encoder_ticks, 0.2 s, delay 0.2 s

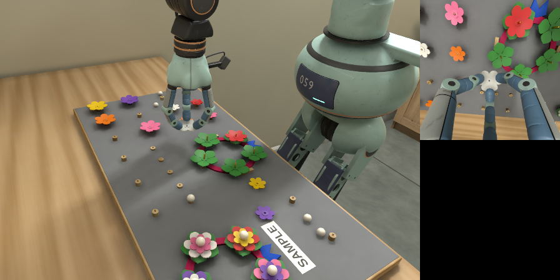R joints -3 39 105 -1 29 -63, 480 29 82, 1 0 -100, 38 92 0, 26, tips 0 -21 146, 19 10 147, -19 11 147. Torso joints 291. Base. Camera 752 558 437, -44 -70 -56, -86 50 5
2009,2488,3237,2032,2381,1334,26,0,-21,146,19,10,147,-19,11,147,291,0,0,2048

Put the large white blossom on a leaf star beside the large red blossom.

1983,2463,3302,2031,2348,1424,11,0,-17,145,14,7,145,-14,8,145,291,0,0,2048
